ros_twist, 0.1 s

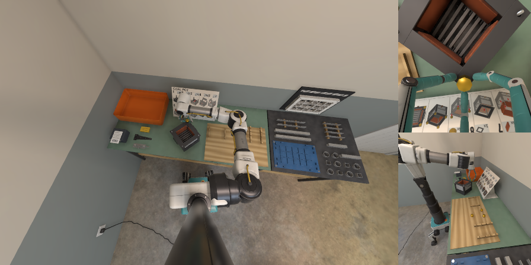R 583 61 953, 0 0 -100, 76 65 0, 37, tips 0 -25 199, 21 13 200, -21 12 199. Base. Camera 37 -8 1975, 39 -2 -92, -7 -100 0

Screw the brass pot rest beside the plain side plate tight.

twist: {linear: {x: 0.002, y: -0.002, z: 0.004}, angular: {x: -0.01, y: 0.01, z: 2.16}}
gripper: {position: 0.037}
thumb: {thumb_x: 0.000, thumb_y: 0.000, thumb_z: 0.000}
index: {index_x: 0.000, index_y: 0.000, index_z: 0.000}
middle: {middle_x: 0.000, middle_y: 0.000, middle_z: 0.000}
cmd_vel: {linear: {x: 0.000, y: 0.000}, angular: {z: 0.00}}
